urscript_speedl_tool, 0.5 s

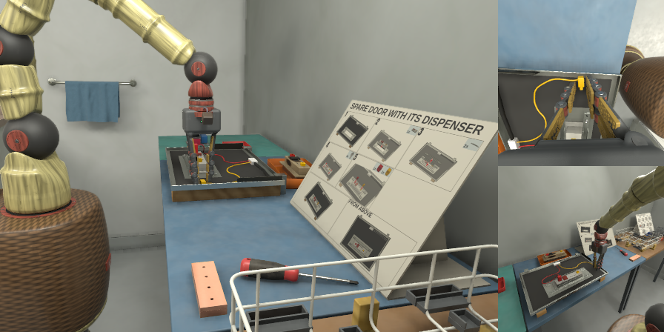R -118 277 951, 0 100 1, -94 1 -34, 23. Camera 301, 1 25 97, 100 -2 0

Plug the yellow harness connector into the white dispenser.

speedl(in_tool([0.000, 0.000, 0.000, -0.01, 0.01, 0.00]), a=5)
rq_move(255)
